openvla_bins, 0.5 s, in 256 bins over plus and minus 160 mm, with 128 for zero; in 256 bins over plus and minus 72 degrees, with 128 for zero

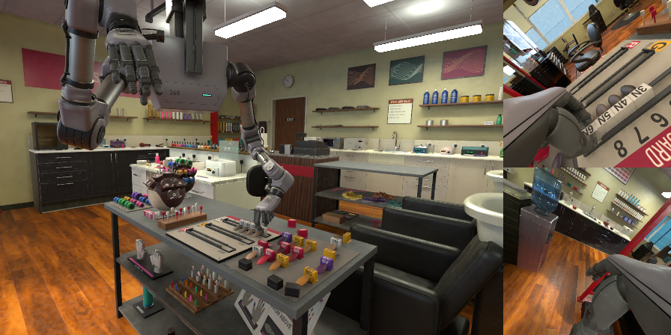R -203 -143 526, 12 98 12, 48 5 -88, 96, tips 15 -12 123, 26 105 124, 5 106 125, -16 106 122, -40 102 103. L 44 248 1122, -4 99 10, 72 -4 69, 11, tips 15 -32 124, 21 -59 125, 5 -58 125, -12 -43 56, -28 -40 51. Base. Camera 431, 1 -99 -13

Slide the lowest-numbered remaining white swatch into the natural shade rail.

128 128 128 128 128 128 255 128 128 128 128 128 128 128 128 128 128 128 128 128 128 128 112 126 143 128 128 128 0 128 128 128 128 128 128 128 128 128 128 128 128 128 128 128 128 128 128
